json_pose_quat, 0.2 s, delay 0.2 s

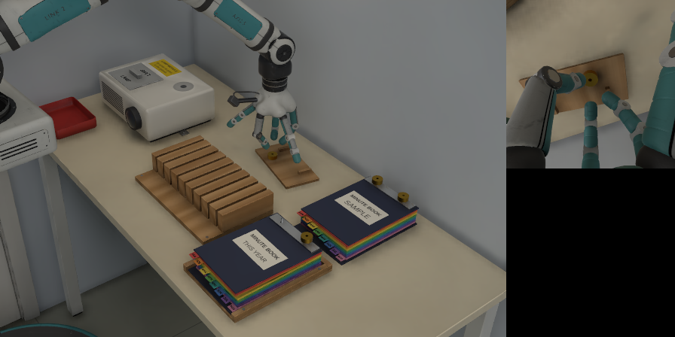R 703 -140 813, 0 0 -100, 100 8 0, 30, tips 0 -23 147, 112 -37 130, 14 19 146, -13 19 147, -113 -37 129. Base. Camera -312 -1234 1756, 54 62 -57, 76 -65 1
{"arm": {"position": [0.703, -0.140, 0.813], "rotation": [0.001, -0.679, -0.734, 0.001], "gripper": 0.030, "thumb": [0.000, -0.023, 0.147], "index": [0.112, -0.037, 0.130], "middle": [0.014, 0.019, 0.146], "ring": [-0.013, 0.019, 0.147], "little": [-0.113, -0.037, 0.129]}, "base": [0.000, 0.000, 0.000]}

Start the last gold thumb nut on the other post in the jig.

{"arm": {"position": [0.703, -0.140, 0.805], "rotation": [0.001, -0.679, -0.734, -0.001], "index": [0.113, -0.037, 0.130], "middle": [0.014, 0.018, 0.147], "little": [-0.112, -0.037, 0.130]}}
